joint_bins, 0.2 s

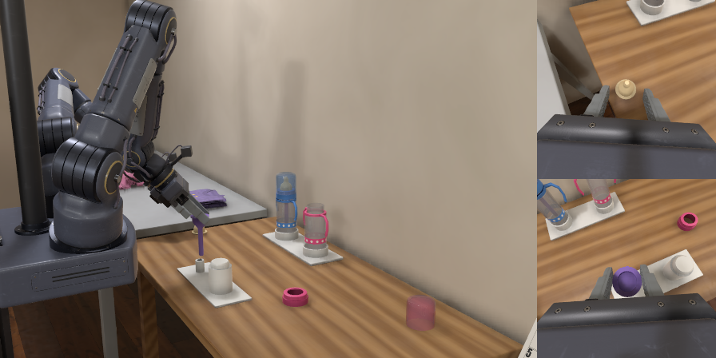R joints -46 47 5 134 85 -55 157, 355 -48 150, 63 -22 -74, -33 -94 0, 43. L joints 76 52 47 127 21 -13 73, 425 274 71, 61 -34 -72, -49 -87 0, 54. Torso joints 579. Base. Camera -165 -1463 595, 43 87 -23, 89 -45 -2

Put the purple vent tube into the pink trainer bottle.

138 108 125 115 145 132 89 95 128 128 128 128 128 128 128 125 128 128 128 128
